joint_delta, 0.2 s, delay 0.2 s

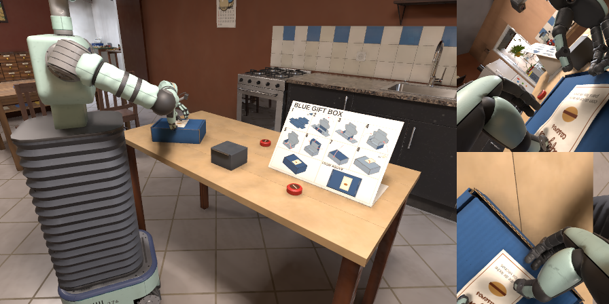R joints 62 18 -71 92 83 -85 -135, 415 104 105, 35 74 -58, -32 -49 -81, 24, tips 13 21 104, 18 58 105, 4 57 105. L joints 17 53 -36 103 90 -19 -33, 467 177 104, 37 -38 -85, -57 63 -53, 32, tips 4 -16 103, 18 -60 105, 4 -60 105. Torso joints 323. Base. Camera 165 -1244 545, 34 85 -41, 93 -37 1

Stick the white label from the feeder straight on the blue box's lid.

R484630526644545470517501t500500500i500501500m499502500 L472449507534324479644516t519515501i500500500m500501500 B500500500
